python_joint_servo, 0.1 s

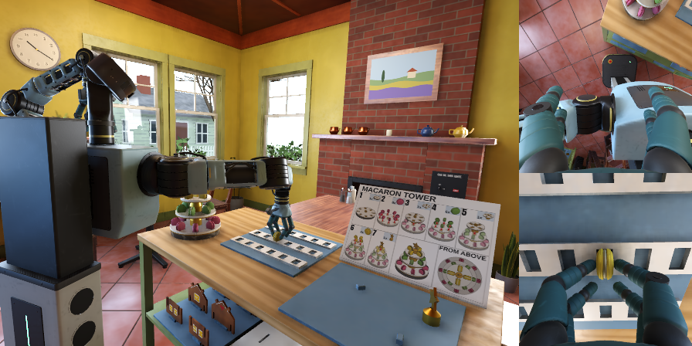R joints 93 53 -109 69 -82 75 127, 550 -390 38, 0 0 -100, 37 93 0, 22, tips 19 -20 131, 19 19 131, -19 19 131, -19 -20 131. L joints 170 53 -98 115 -18 115 -13, 179 181 453, 0 0 -100, 0 -100 0, 112, tips 19 66 131, 19 -66 131, -19 -66 131, -19 66 131. Torso joints 626. Base. Camera -514 -678 451, 93 34 -14, 35 -94 3
right.servo_j([1.623, 0.926, -1.908, 1.209, -1.430, 1.305, 2.210])
right.gripper.move(0.022)
right.move_thumb(0.019, -0.020, 0.131)
right.move_index(0.019, 0.019, 0.131)
right.move_middle(-0.019, 0.019, 0.131)
right.move_ring(-0.019, -0.020, 0.131)
left.servo_j([2.960, 0.918, -1.710, 2.006, -0.323, 2.009, -0.230])
left.gripper.move(0.112)
left.move_thumb(0.019, 0.066, 0.131)
left.move_index(0.019, -0.066, 0.131)
left.move_middle(-0.019, -0.066, 0.131)
left.move_ring(-0.019, 0.066, 0.131)
torso.move(0.626)
base.move(0.000, 0.000, 0.000)

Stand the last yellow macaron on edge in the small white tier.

right.servo_j([1.620, 0.929, -1.908, 1.210, -1.432, 1.299, 2.210])
right.gripper.move(0.005)
right.move_thumb(0.019, -0.017, 0.131)
right.move_index(0.019, 0.016, 0.131)
right.move_middle(-0.019, 0.016, 0.131)
right.move_ring(-0.019, -0.016, 0.131)
